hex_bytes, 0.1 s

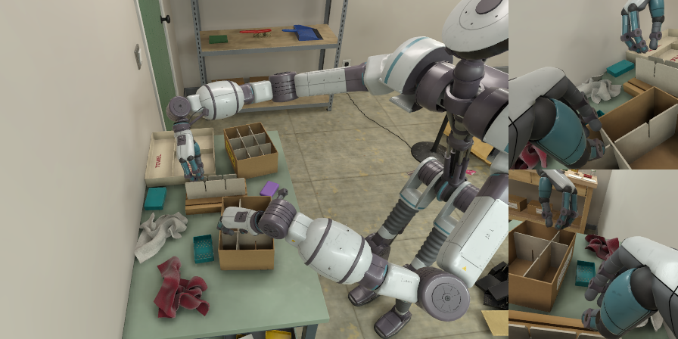R -218 908 991, 31 94 -13, -12 -10 -99, 13, tips 22 41 153, 30 74 155, 5 75 155. L -67 924 740, -6 94 33, 97 14 -21, 13, tips 22 -41 153, 30 -75 155, 5 -75 155. Base. Camera 1084, -1 67 74, 100 1 0

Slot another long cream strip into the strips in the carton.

7C47DE80684B7F8773E278008008008008008008008008007F67EE7FC7F383F778E2A800800800800800800800800800800800800
